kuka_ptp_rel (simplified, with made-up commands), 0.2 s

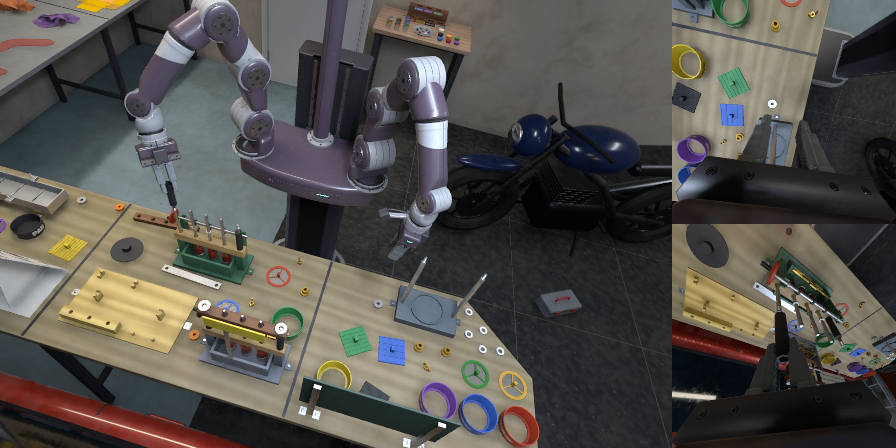R joints 44 1 16 123 36 46 -115, 333 -320 321, 30 29 -91, -71 71 -1, 17. L joints 37 2 22 122 11 42 45, 286 320 273, -1 -17 -99, -100 -1 1, 36. Torso joints 721. Base. Camera 976 208 1132, -64 -6 -77, -25 96 13

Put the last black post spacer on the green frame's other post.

R: PTP_REL {A1 -0.08, A2 0.64, A3 0.77, A4 -0.01, A5 0.83, A6 -1.16, A7 -1.09}
R: GRIP(0.4)
